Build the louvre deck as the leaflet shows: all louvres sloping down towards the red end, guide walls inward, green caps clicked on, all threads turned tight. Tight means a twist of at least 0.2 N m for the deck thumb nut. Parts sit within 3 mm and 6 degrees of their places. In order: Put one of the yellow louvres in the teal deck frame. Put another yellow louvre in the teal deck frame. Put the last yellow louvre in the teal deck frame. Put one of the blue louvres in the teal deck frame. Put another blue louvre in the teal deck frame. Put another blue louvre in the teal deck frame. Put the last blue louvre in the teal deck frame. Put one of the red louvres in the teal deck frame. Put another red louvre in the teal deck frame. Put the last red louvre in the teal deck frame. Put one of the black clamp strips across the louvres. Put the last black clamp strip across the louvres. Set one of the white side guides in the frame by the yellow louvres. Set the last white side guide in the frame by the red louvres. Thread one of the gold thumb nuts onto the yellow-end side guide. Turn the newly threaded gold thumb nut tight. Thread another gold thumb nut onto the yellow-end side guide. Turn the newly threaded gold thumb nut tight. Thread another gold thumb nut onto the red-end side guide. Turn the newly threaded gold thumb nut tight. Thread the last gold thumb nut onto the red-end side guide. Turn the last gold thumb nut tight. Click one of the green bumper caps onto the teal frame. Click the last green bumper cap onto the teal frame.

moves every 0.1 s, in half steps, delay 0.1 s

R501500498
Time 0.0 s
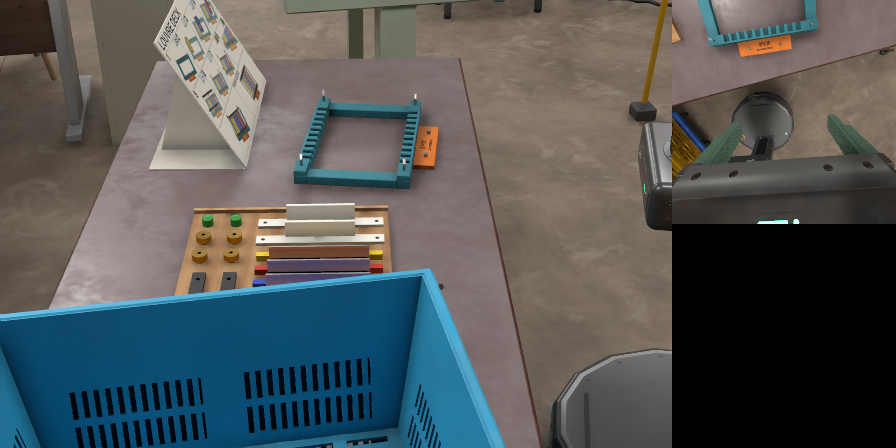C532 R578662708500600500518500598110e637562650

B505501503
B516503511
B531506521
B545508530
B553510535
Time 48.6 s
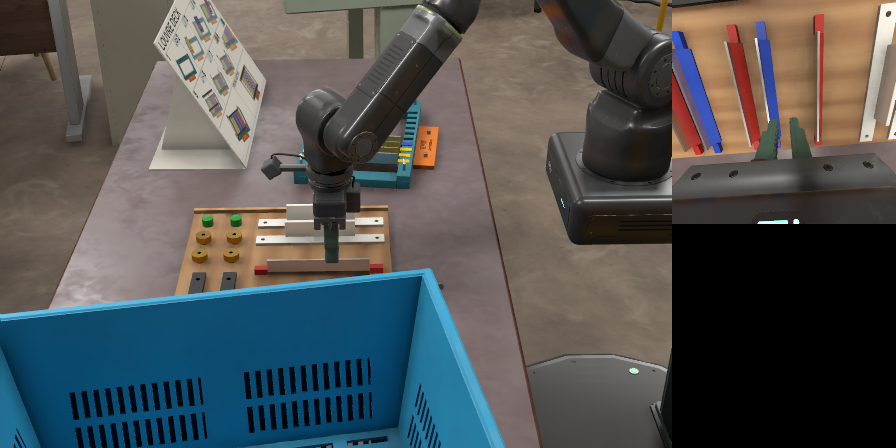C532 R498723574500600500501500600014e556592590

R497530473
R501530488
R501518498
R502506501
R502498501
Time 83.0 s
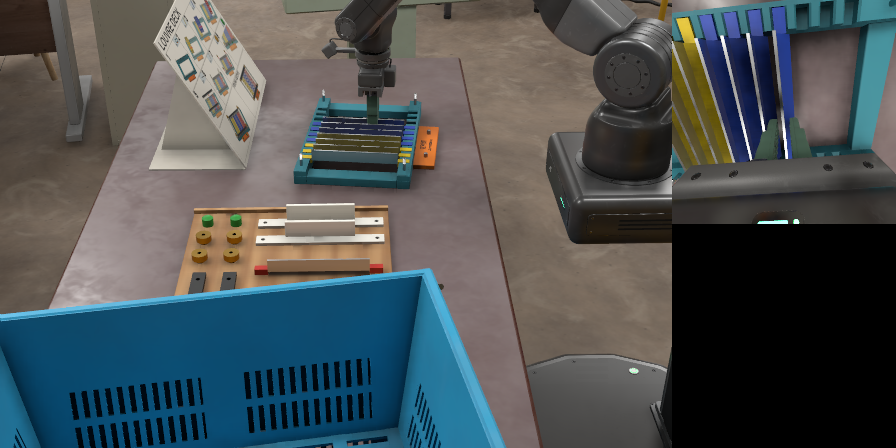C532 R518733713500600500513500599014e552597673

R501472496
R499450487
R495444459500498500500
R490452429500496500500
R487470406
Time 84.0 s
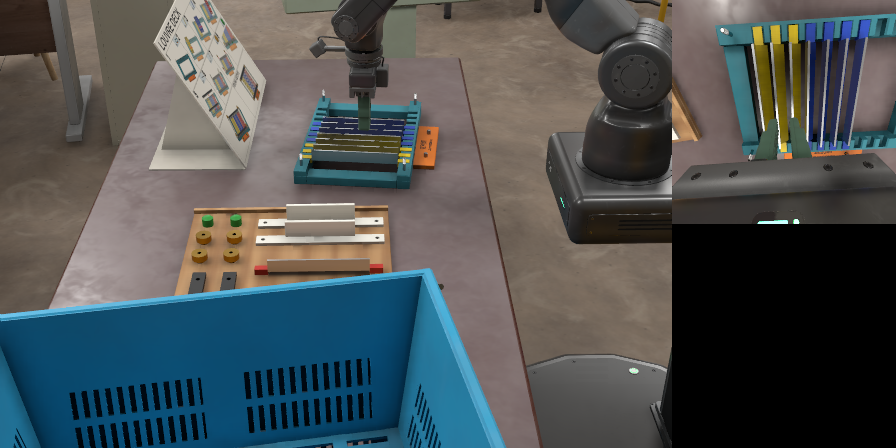C532 R513721683500600501510499600014e555585651

R485498392500496500500
R485498392
R485500392
R484498394497496500500
R484498394
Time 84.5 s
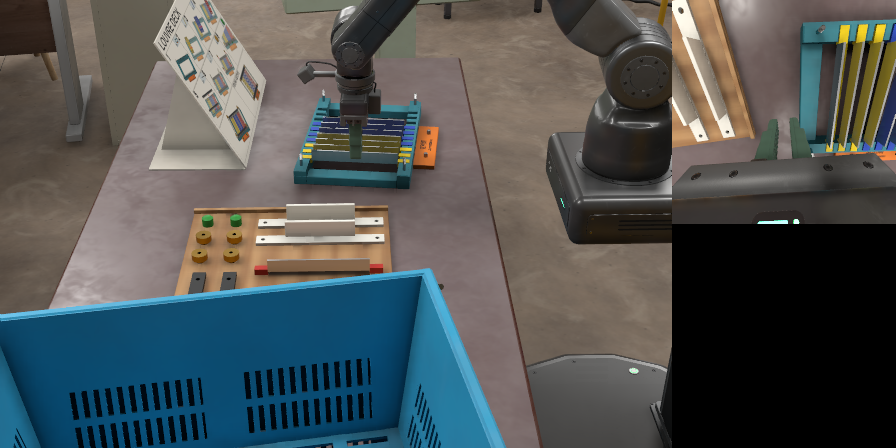C532 R509721654500600501507499600014e554583634

R484498394499496502500
R485500392
R485498392500496500500
R484498394
R485500395498496499500
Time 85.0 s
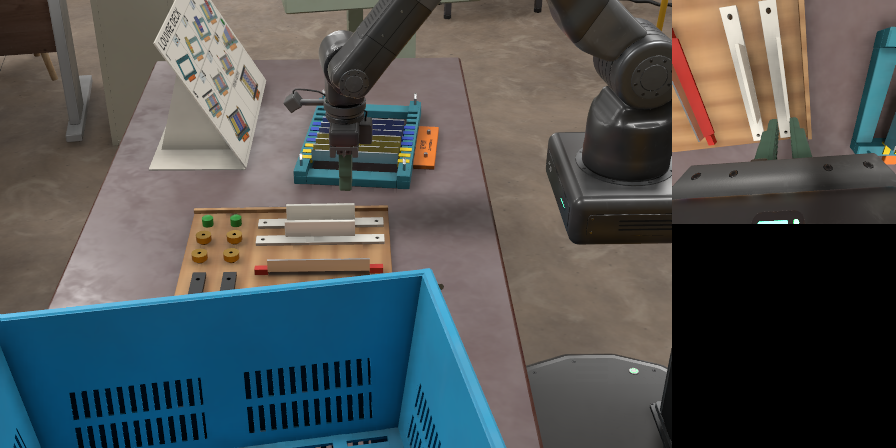C532 R504720625500600501504499600014e554584617

R486500398
R486500401499498502500
R488506412499498502500
R490512426
R491520444498498499500
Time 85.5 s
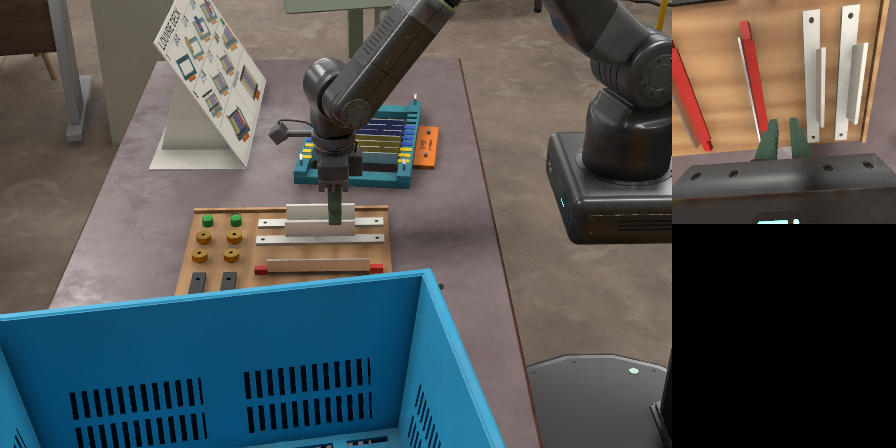C532 R500721599500600501501499600014e554587602

R495524459
R498530476
R499530487499500502500
R501520496
hold
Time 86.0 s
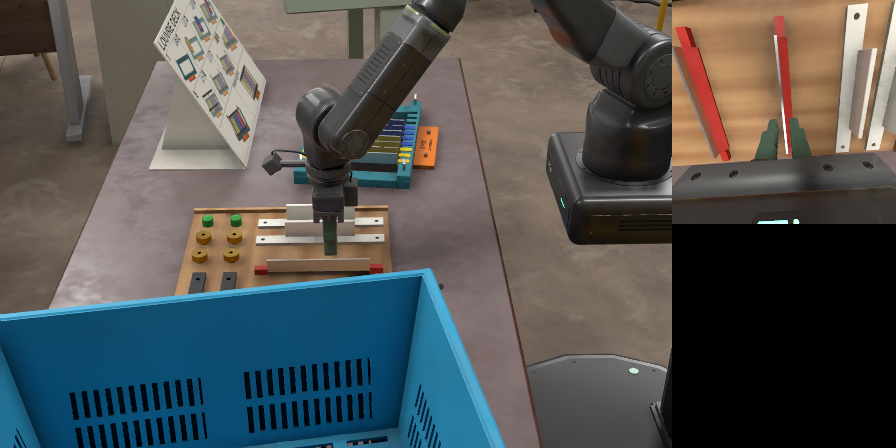C532 R498728589500600500501500600014e551594595

hold
hold
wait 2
R500498503
R501498506
hold
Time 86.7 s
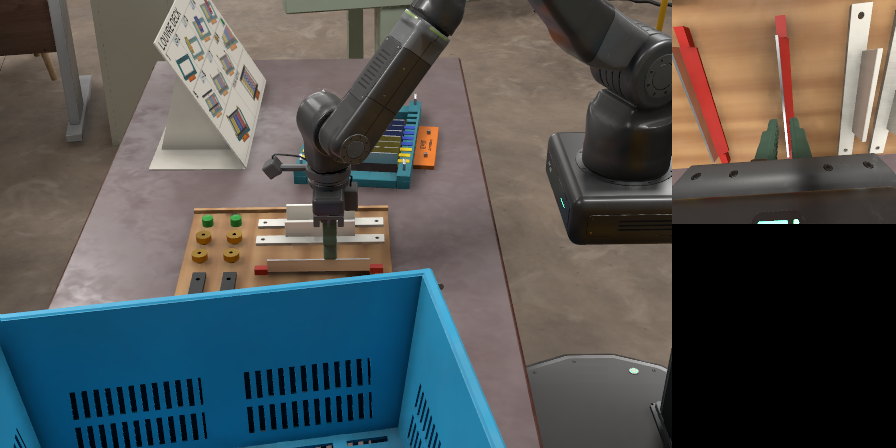C532 R498729589500600500501500600014e550594595

hold
hold
R502512501
R503524500
R502526501
R500518500
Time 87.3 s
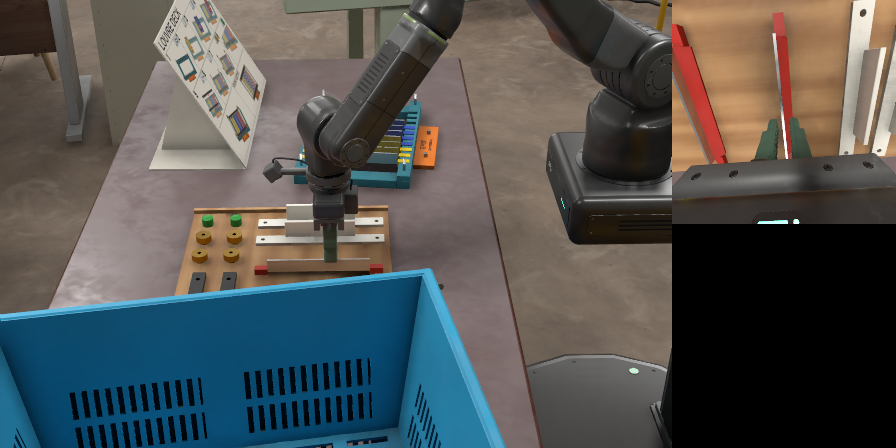C532 R498732589500600500501500600014e549596594

R502510501
hold
hold
R502498501500500500486
hold
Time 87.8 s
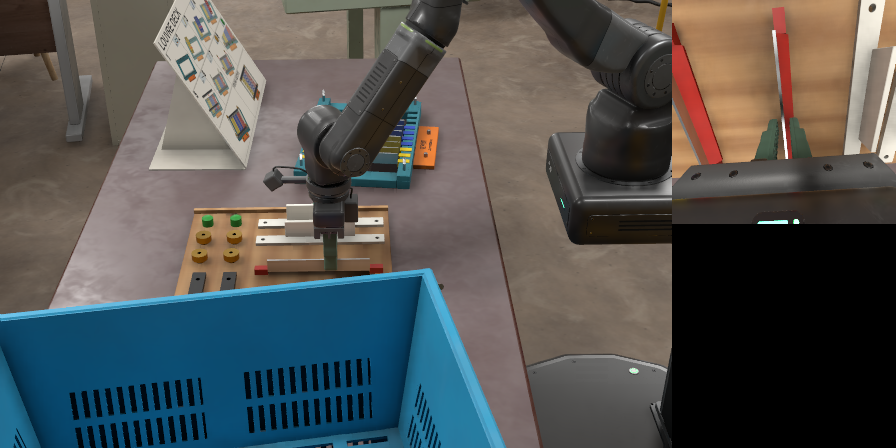C532 R498735589500600500501500600014e547598594

hold
hold
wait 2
R502474501
R502446504
R504424515
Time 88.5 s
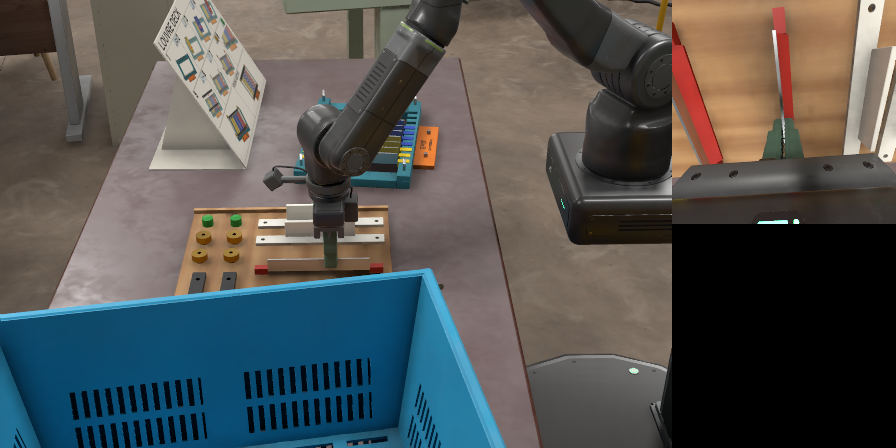C532 R498733589500600500501500600002e548597594

R506420532500502500500
R511434563
R515456588499504502500
R517476602
R520490609502504501500
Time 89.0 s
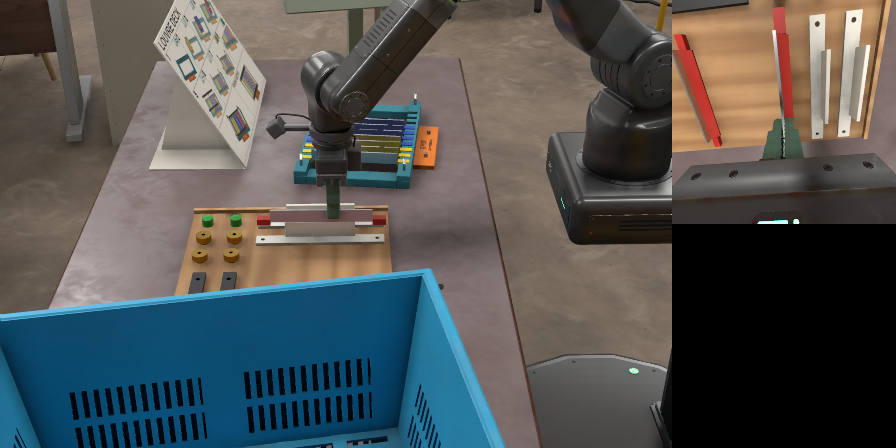C532 R500716601499600499502501600002e557584605

R519498613
R519500613502502501500
R518498610502504501500
R518498610502504501500
R520498611
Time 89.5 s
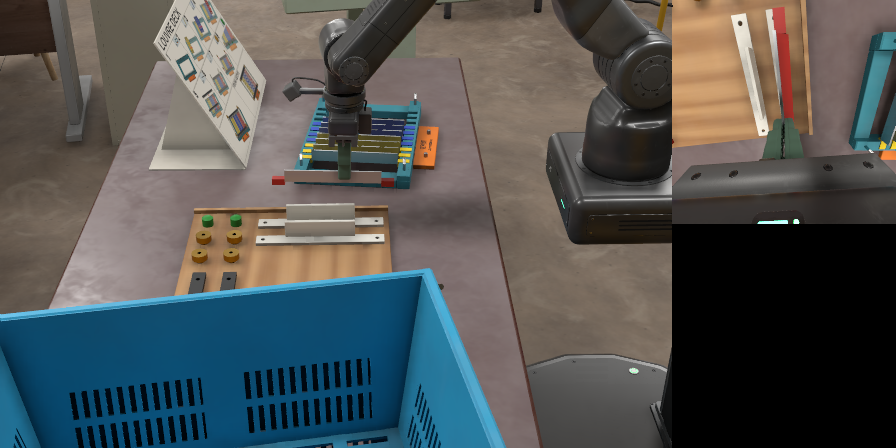C532 R504715630498600500505500600002e558581620

R520498611502502501500
R518498610502504501500
R518498610
R518498610500504500500
R518500610
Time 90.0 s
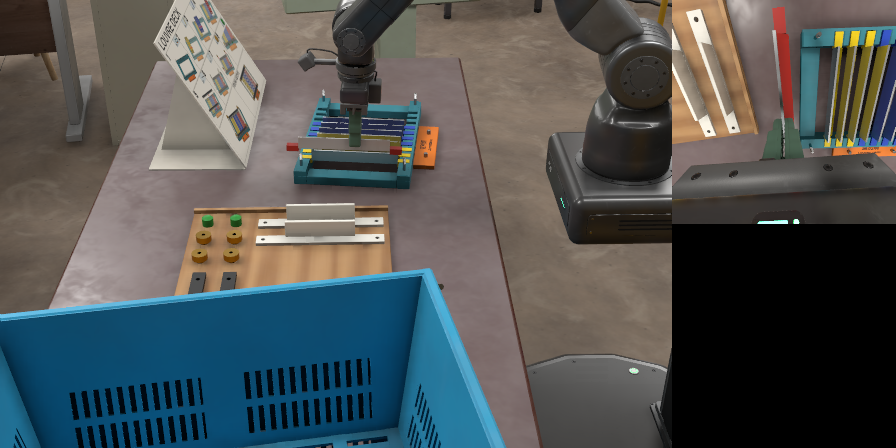C532 R509715659498600500508500600002e558580637

R518500610502504501500
R520498611
R520496609502502501500
R520498609502504501500
R518500605
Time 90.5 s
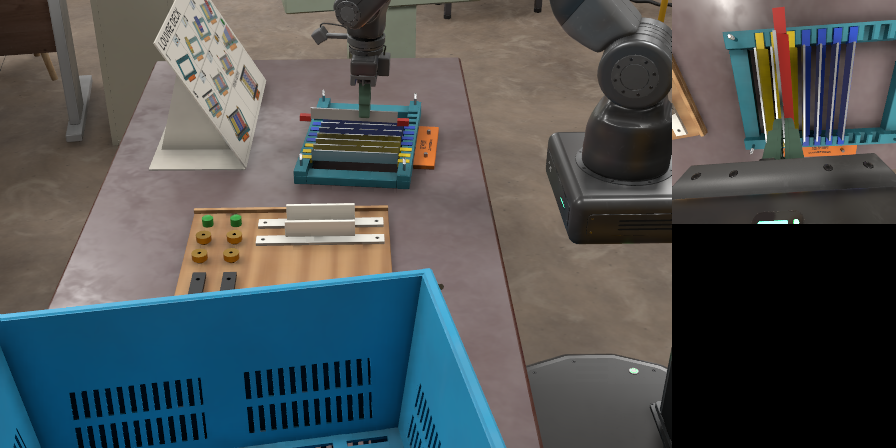C532 R514715689497600500510500599002e560583654

R517502599502502501500
R516508583502502501500
R514516569
R509526551502502501500
R507534535
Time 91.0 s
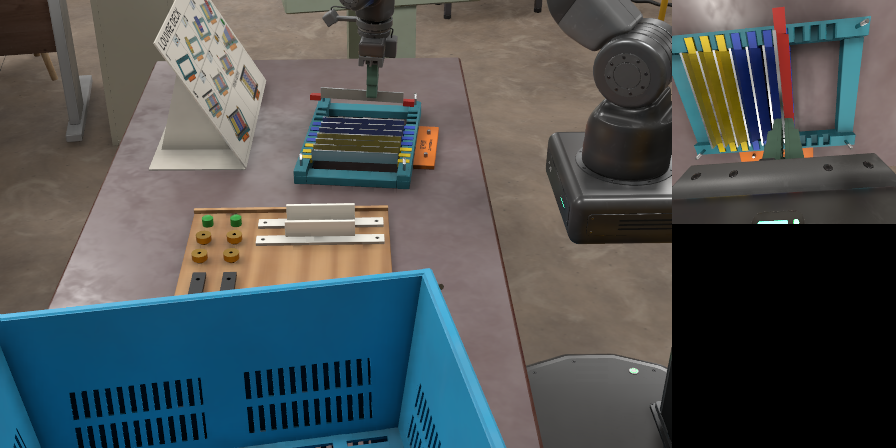C532 R518717714497600500513500599002e560588669

R505538516
R502536507
R502522501
hold
hold
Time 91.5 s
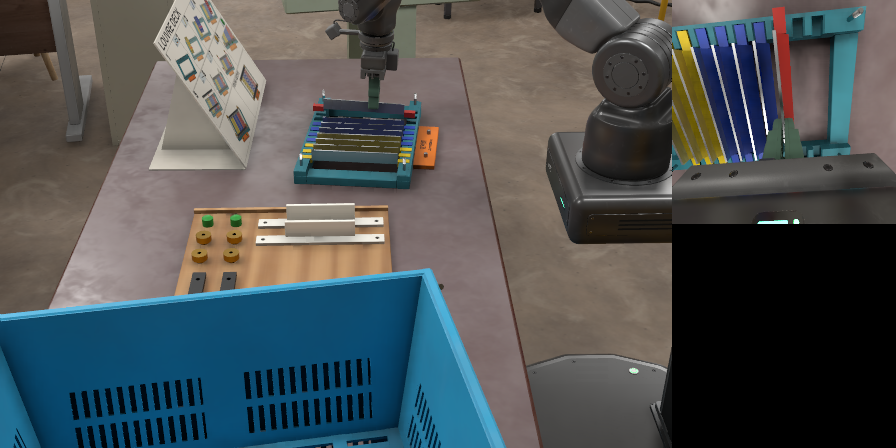C532 R519726719496600501513500599002e557594674

hold
hold
R502498497
R502498494
hold
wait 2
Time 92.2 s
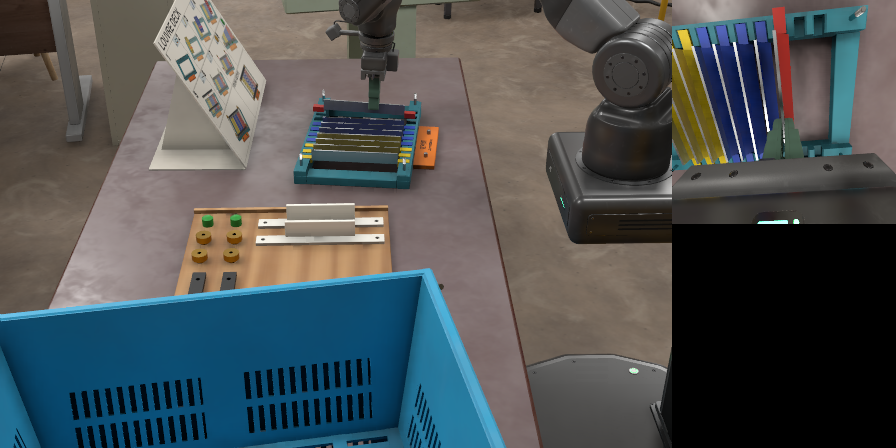C532 R519726718496600501513500599002e557594674

R501506498
R501516498
R503516500
R503510500
R504508498
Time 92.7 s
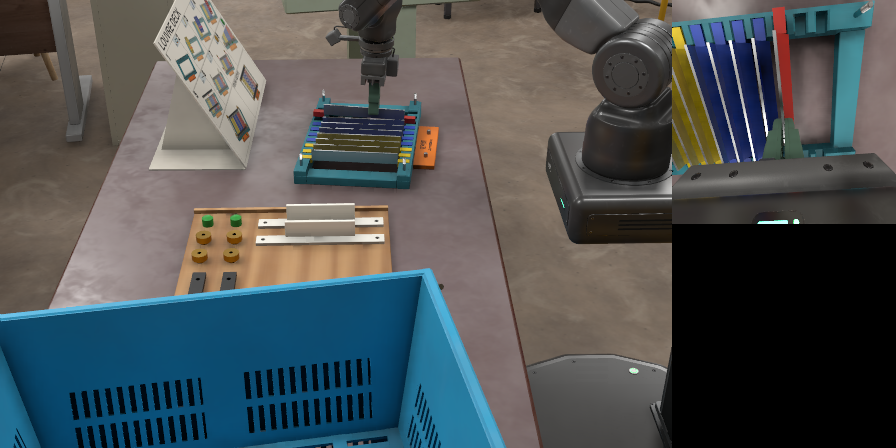C532 R519729719496600501513500599002e556596675

R504508498
R504510498500500497500
R501512498499500492500
hold
hold
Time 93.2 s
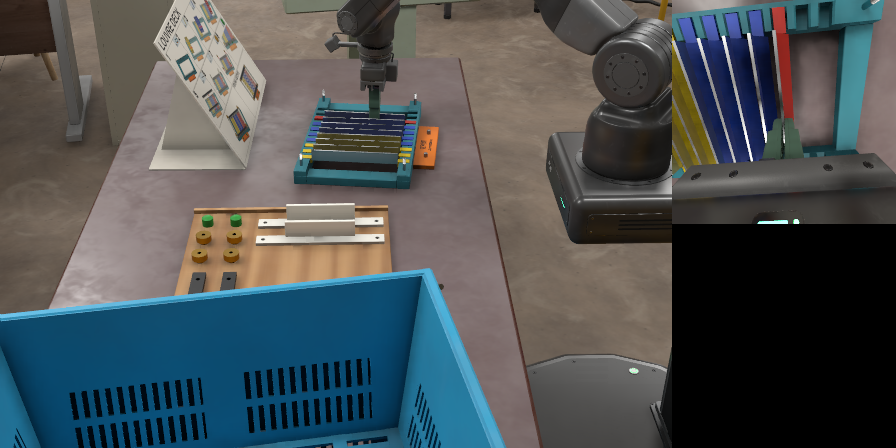C532 R519732719500600500513500599002e554598676

hold
R501498498500500500512
hold
hold
hold
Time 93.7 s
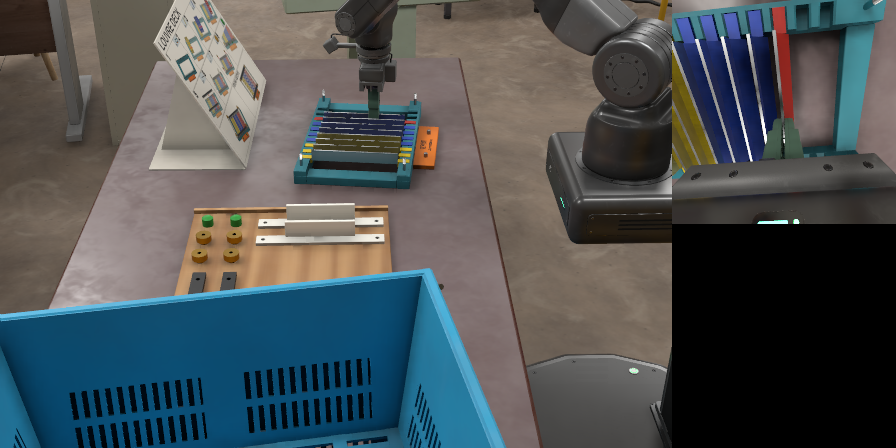C532 R519733719500600500513500599002e553599676

hold
hold
R502494497
R502472494
R500448483
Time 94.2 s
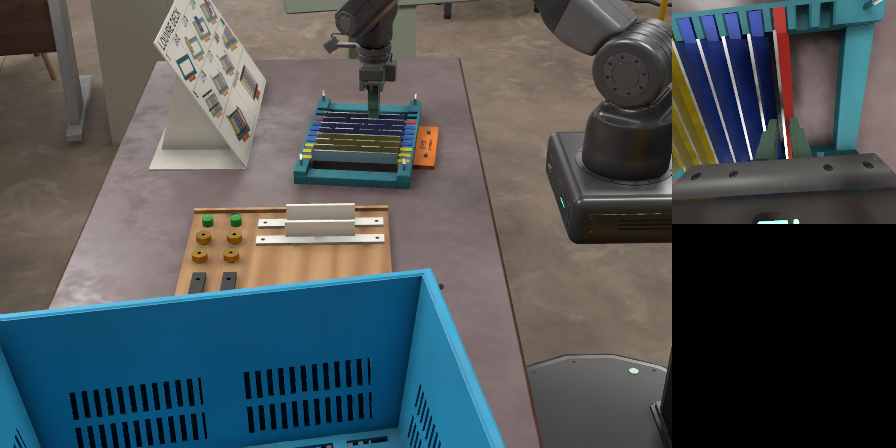C532 R519732718500600500513500599014e553599676

R495442452500498500500
R491452421
R487472399500496500500
R487488389
R488496385
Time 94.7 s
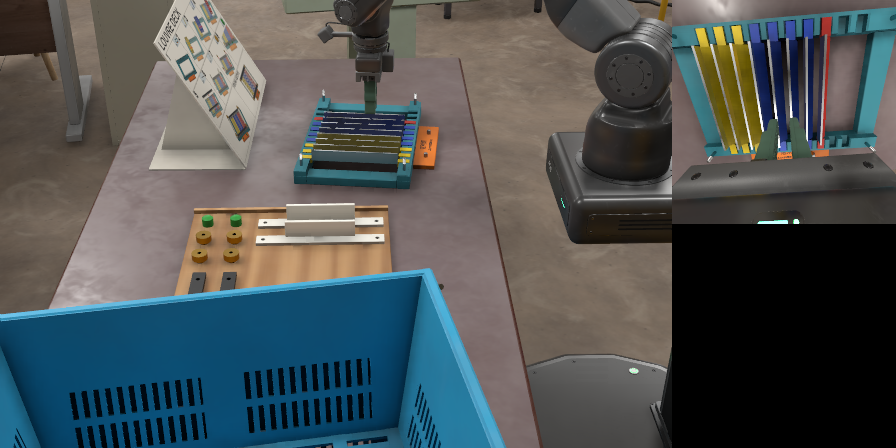C532 R517721701500600500511500599014e557589664

R488496385499498502500
R486498383499496502500
R486498383
R488500385500498500500
R488498385500498500500
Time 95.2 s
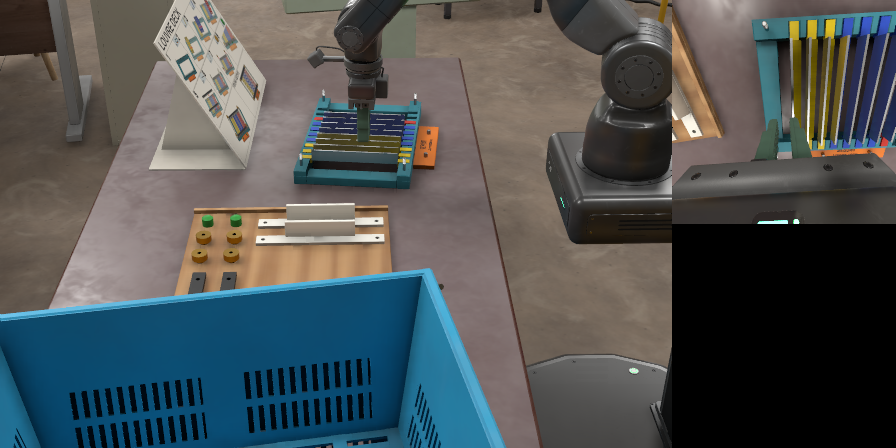C532 R512721670500600500509500600014e555584646

R486498383500496500500
R487498386
R487500386497498500500
R487500386497498500500
R487500386
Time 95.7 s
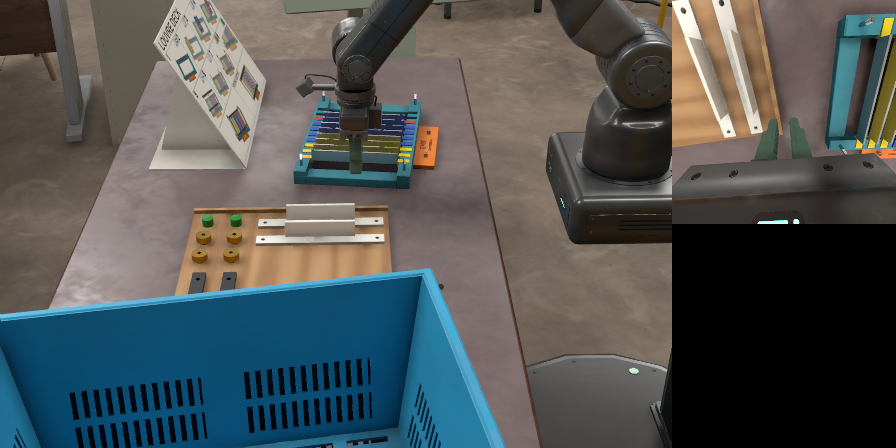C532 R508721640500600500507500600014e555583627

R487498386500496500500
R487498386
R485498385499496502500
R485498385
R487498386498498499500
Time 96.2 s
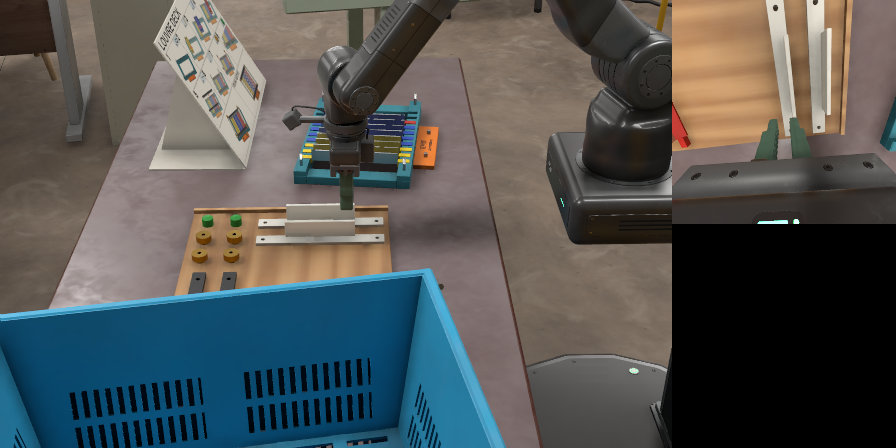C532 R504720609500600501504499600014e556584609

R488500387498498499500
R488500387497496500500
R488498387
R486500391500498500500
R488504402500498500500
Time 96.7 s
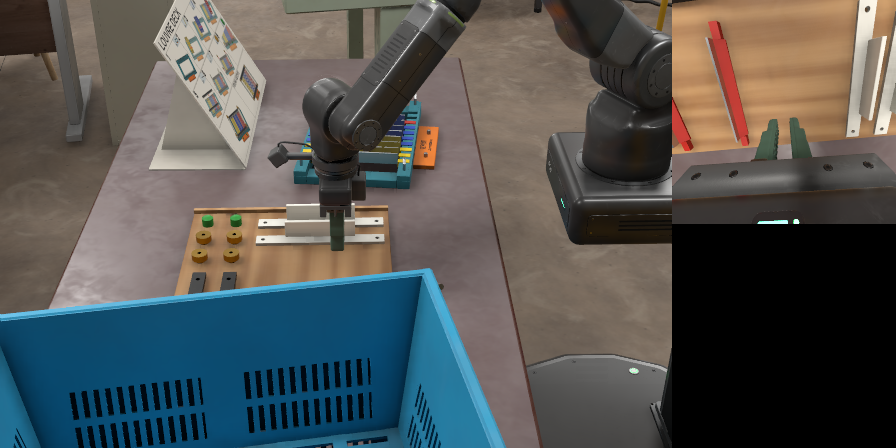C532 R500720578500600500502500600014e557589593

R490510416
R493518435497498500500
R495526452
R497532473
R499530487
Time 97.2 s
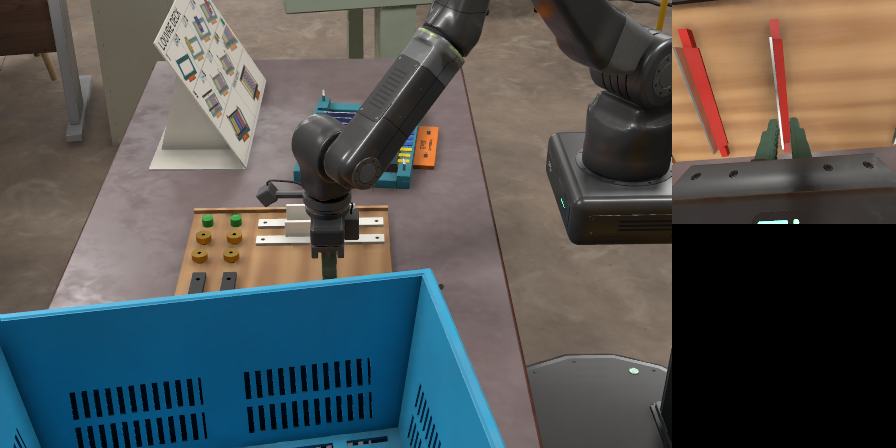C532 R498726560500600500500500600014e556596581

R501518496
R501506498
hold
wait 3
R502498504
R502498507
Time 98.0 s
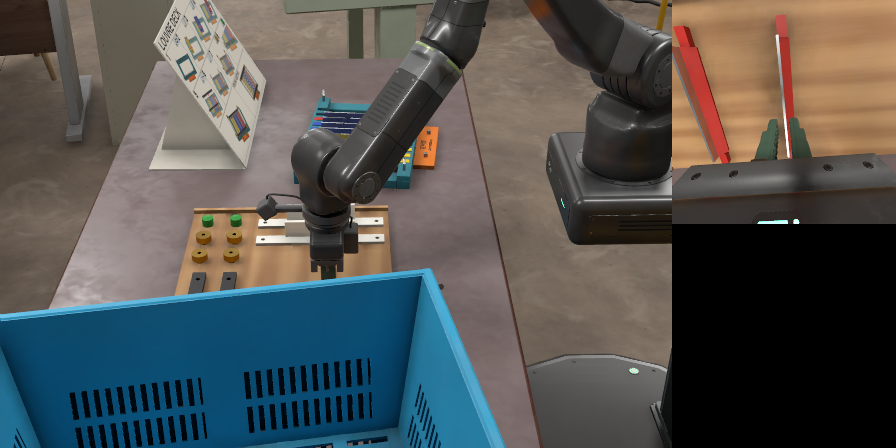C532 R498729558500600500500500600014e554600579

hold
hold
hold
R500510500
R500522500
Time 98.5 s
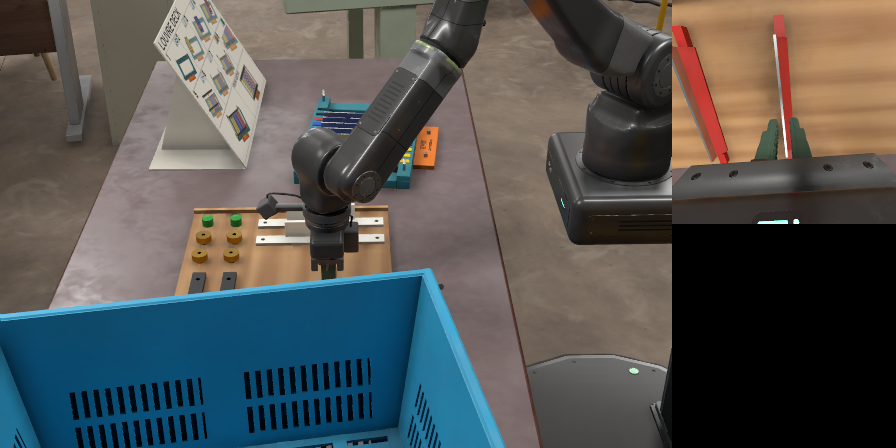C532 R498729559500600500500500600014e554600579

R502524501
R502518501
R502510501
R502504501
hold
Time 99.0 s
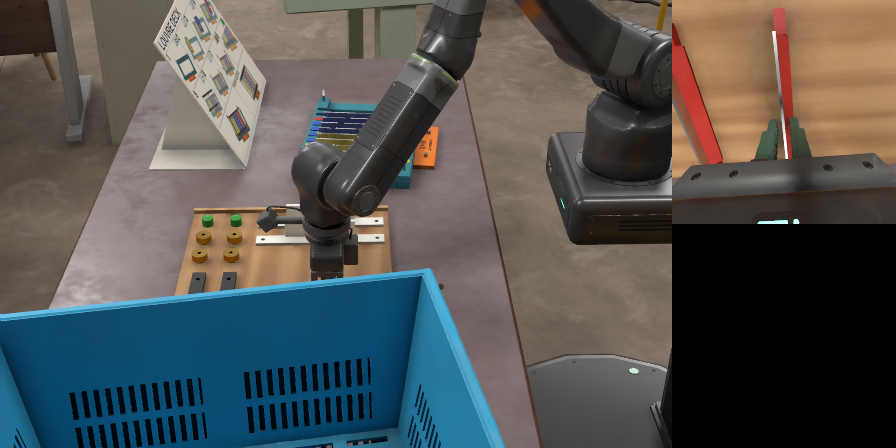C532 R498735559500600500500500600014e552603578

R503498502500500500486
hold
hold
hold
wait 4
R502472501
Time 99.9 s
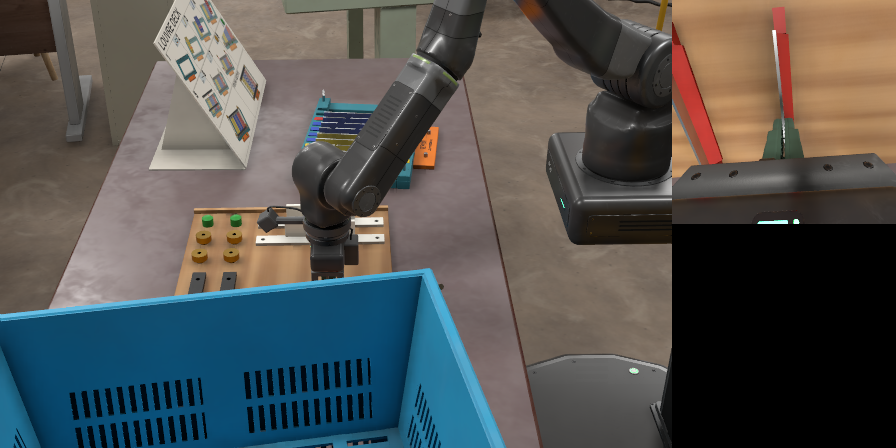C532 R498735559500600500500500600002e552603578

R502444504
R504424515
R505420534502502501500
R508434560
R512454585500502500500
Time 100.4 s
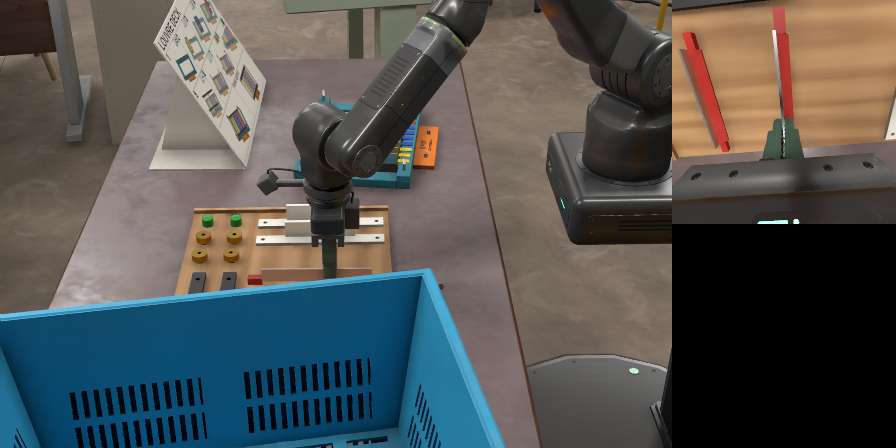C532 R498719563500600500501500600002e557594583

R513476604499502502500
R516490611
R517498612502504501500
R516498611
R516498613
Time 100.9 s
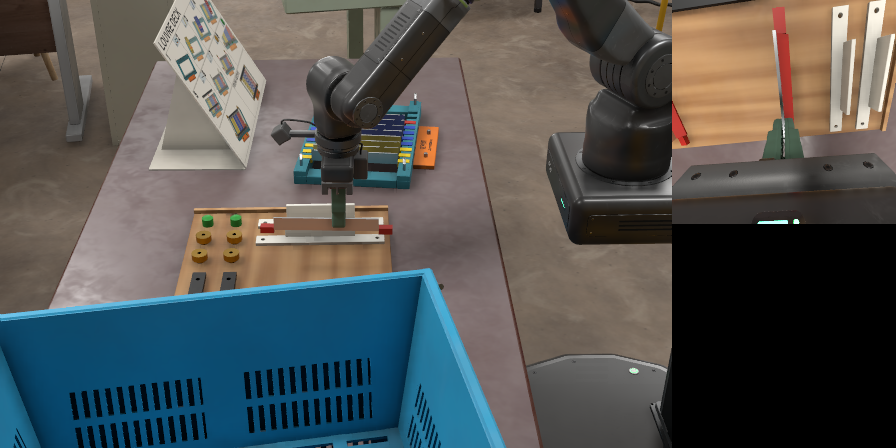C532 R502715591499600500504500600002e560584598

R516498613500502500500
R517498612500504500500
R516498611
R515498612502502501500
R517500612502502501500
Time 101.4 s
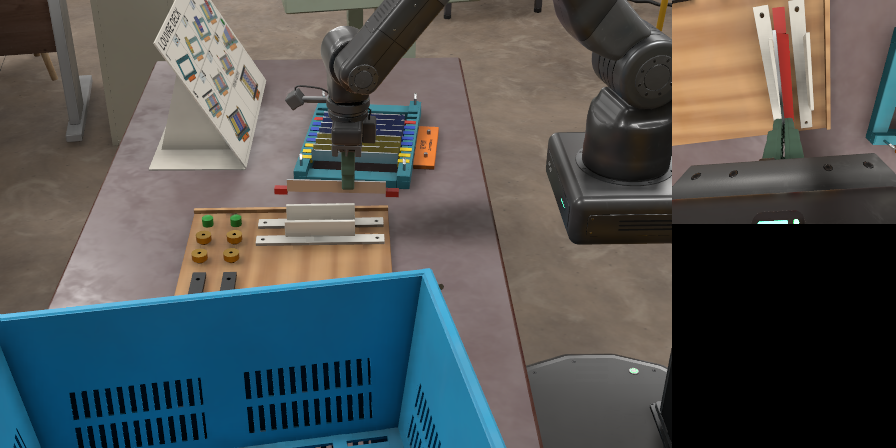C532 R506715621499600499506501600002e559580614

R516498611
R516498611502504501500
R515498612
R516498611502502501500
R516498611502502501500
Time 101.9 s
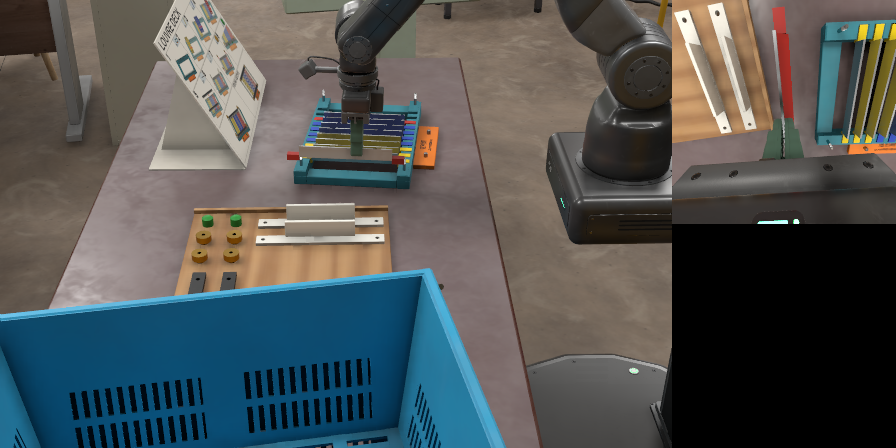C532 R510715650498600500508500600002e559579630

R516498611
R516498611502502501500
R516498611502504501500
R516500611
R516500611500502500500
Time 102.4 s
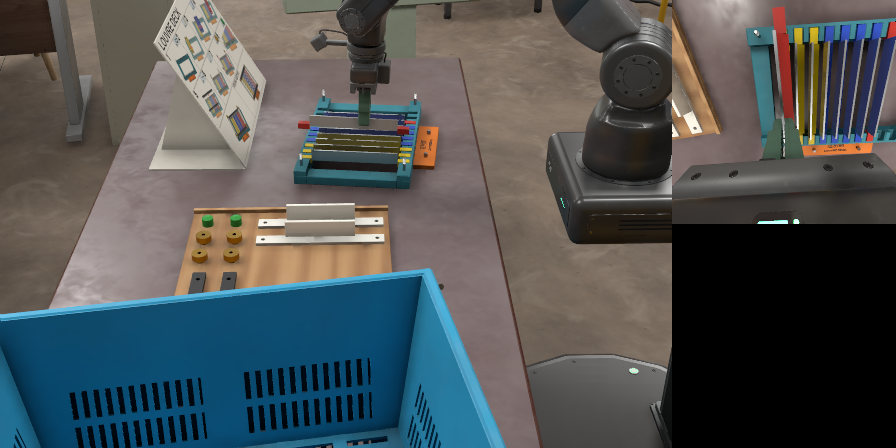C532 R514715680497600500510500599002e560581647

R516498611500502500500
R517498609502502501500
R516500603502504501500
R514502597
R512508585
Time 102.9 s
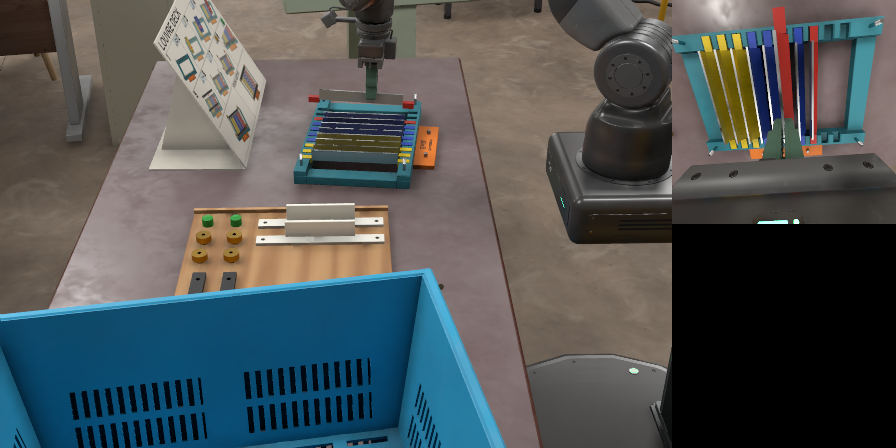C532 R517715709496600500513501599002e561585664

R511516570
R509526551502502501500
R507532535
R504536518
R502536507
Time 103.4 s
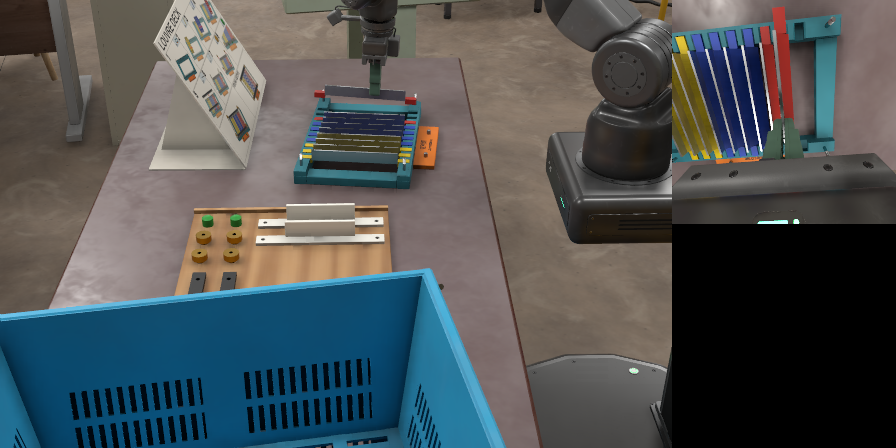C532 R519722725496600500514500599002e560592676

R500522500
hold
R502496497
hold
hold
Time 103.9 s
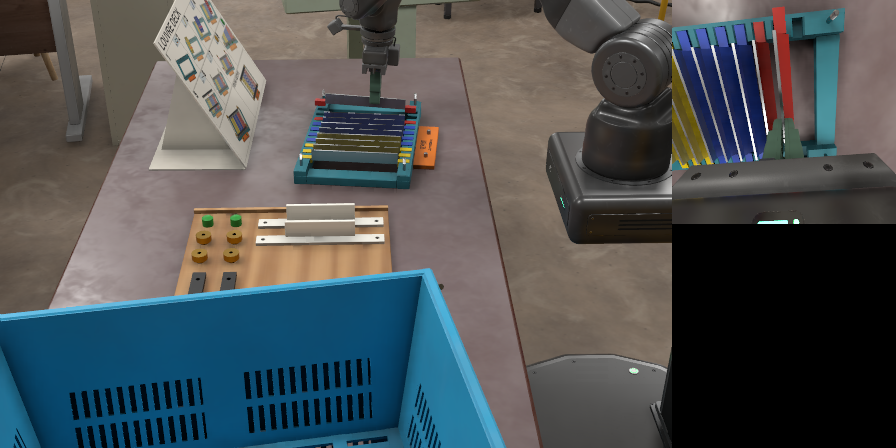C532 R520726725496600500514500599002e558596678

R501498498
R501498496
hold
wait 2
R502508497
R502516497
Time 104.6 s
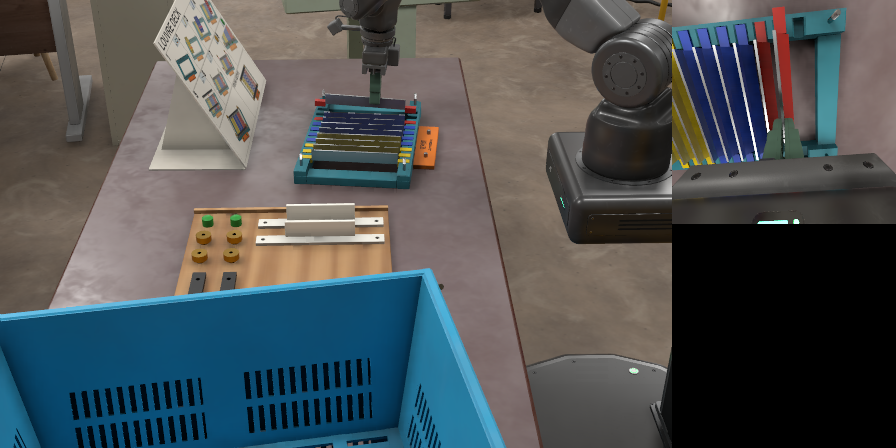C532 R519726725496600500514500599002e558596678

R502518497
R503512500
R504508498
R504508498
R502510497500500497500
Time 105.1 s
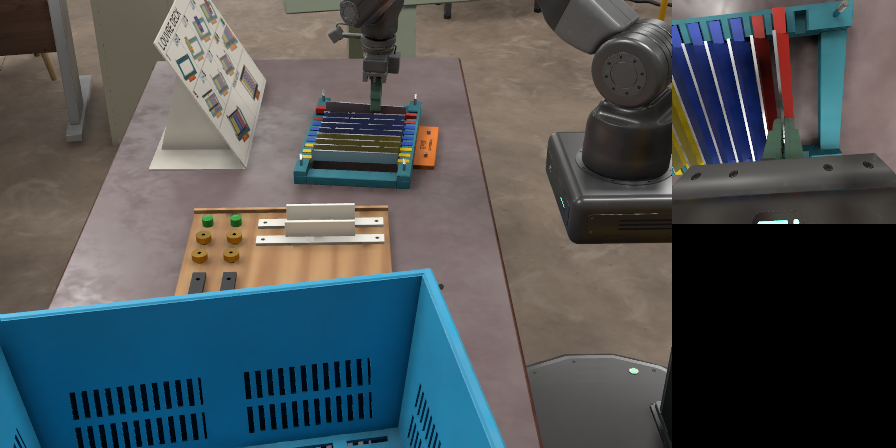C532 R520730724496600500514500599002e556598679

R501512498500500493500
hold
R501502498500500497500
hold
hold
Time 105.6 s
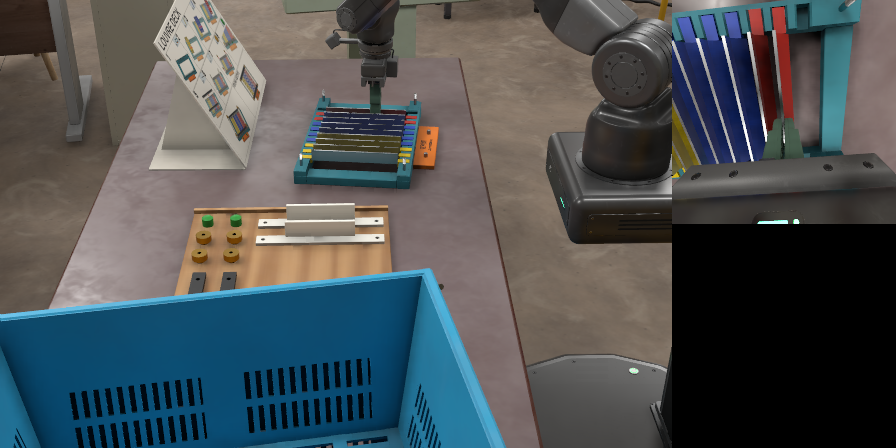C532 R520732724500600500513500599002e554600679

R501498498500500500512
hold
hold
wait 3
R501494498
R502472494
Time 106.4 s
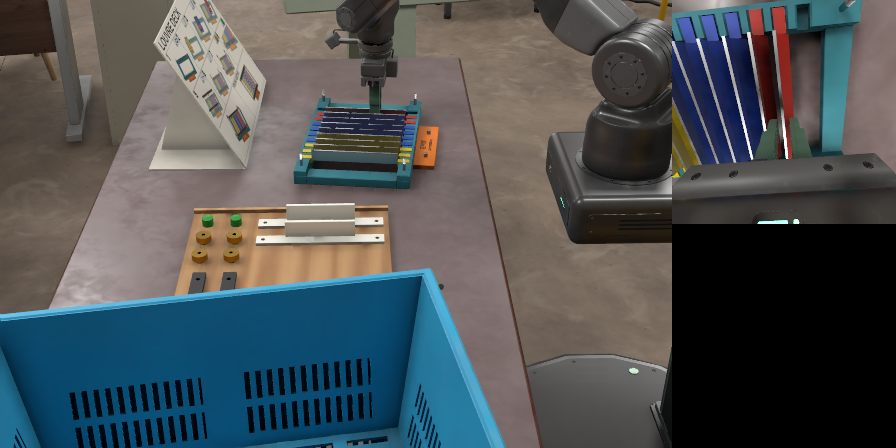C532 R520732724500600500513500599014e554600679

R500448483
R497442453500498500500
R493452421
R490472399500498500500
R489488390500498500500
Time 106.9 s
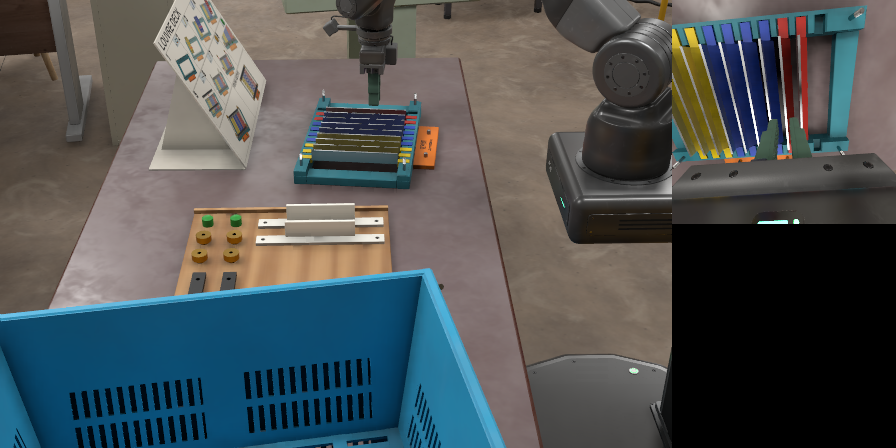C532 R519722715500600500513500599014e558591671

R489496386500498500500
R489498383500498500500
R489498383
R488498385499498502500
R489498386499496502500
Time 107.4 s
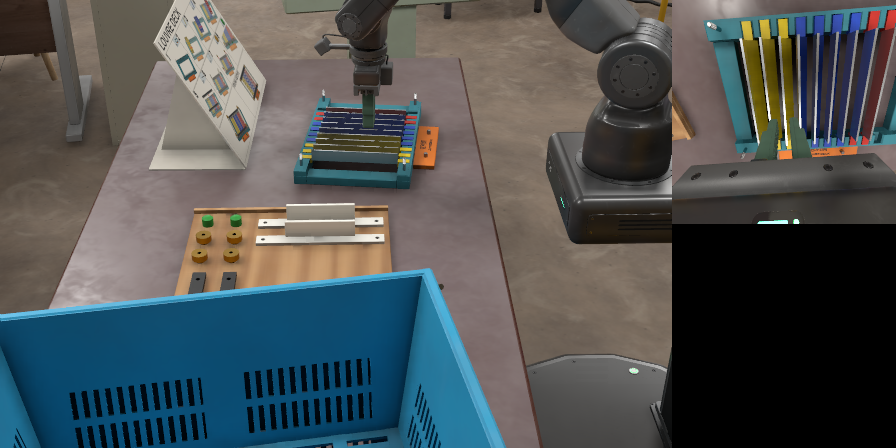C532 R515721685500600501511499599014e556585653

R489498386
R488498385
R489500386498498499500
R489500386
R489498386499498502500
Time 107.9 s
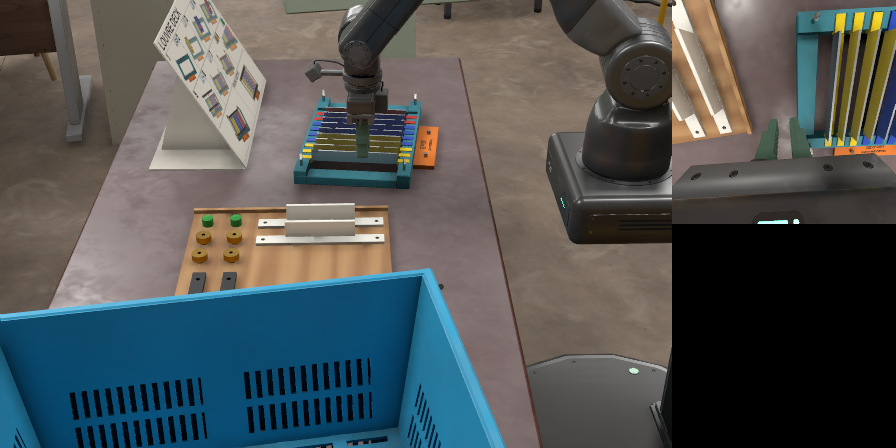C532 R512721655500600501509499600014e555582635

R489498386499498502500
R489498386500496500500
R488500385
R489500386497498500500
R488498387497498500500
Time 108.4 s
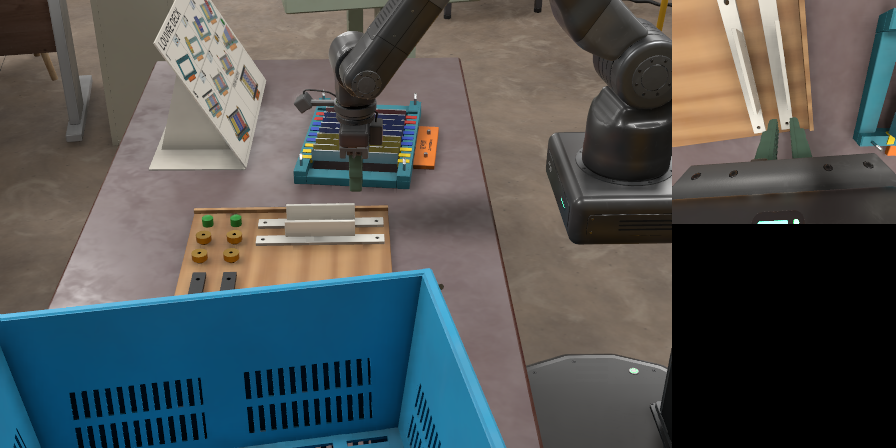C532 R508721624500600501507499600014e556583616

R488498387
R488498385500498500500
R489500386
R488500387497496500500
R490498389
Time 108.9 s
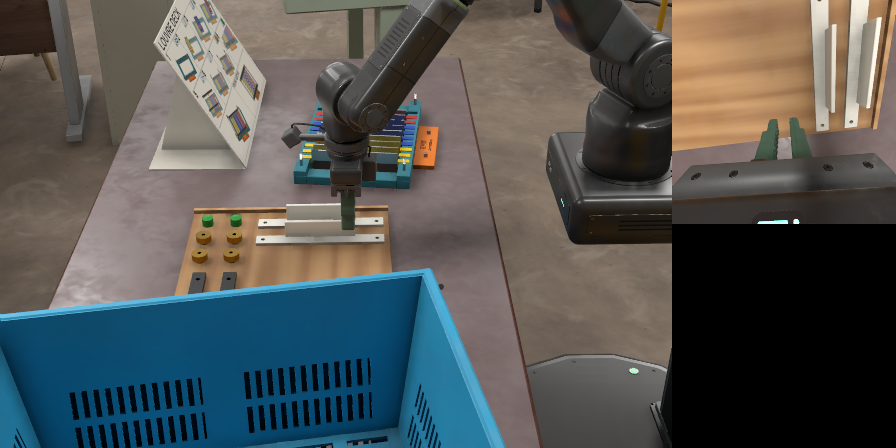C532 R505721594500600501505499600014e558586599

R490498389
R488498387500498500500
R488498387
R488498387499498502500
R489498390497498500500
